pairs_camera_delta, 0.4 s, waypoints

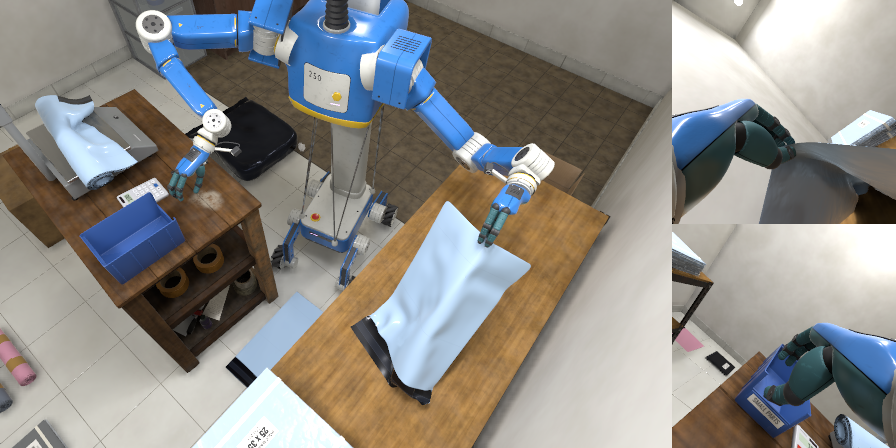R -439 -93 1264, -26 79 55, -52 37 -77, 47, tips 15 16 124, 21 78 125, 4 78 125. L 335 33 960, -39 89 25, 37 -10 92, 2, tips 15 -41 123, 21 -55 125, 4 -61 124. Base. Camera 1967, 1 -56 -83

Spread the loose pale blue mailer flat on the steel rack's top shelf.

R: position x=+0 y=+0 z=+0 rotation rx=+0.0 ry=+0.1 rz=+0.0 grip=-1 thumb thumb_x=+0 thumb_y=+0 thumb_z=+1 index index_x=+0 index_y=+0 index_z=+0 middle middle_x=+0 middle_y=+0 middle_z=+0 | L: position x=+4 y=-2 z=+6 rotation rx=-0.2 ry=+0.0 rz=+0.3 grip=-2 thumb thumb_x=+0 thumb_y=-2 thumb_z=+0 index index_x=+0 index_y=+2 index_z=-1 middle middle_x=+0 middle_y=+0 middle_z=+0 | base forward=+0 left=+0 turn_left=+0.0
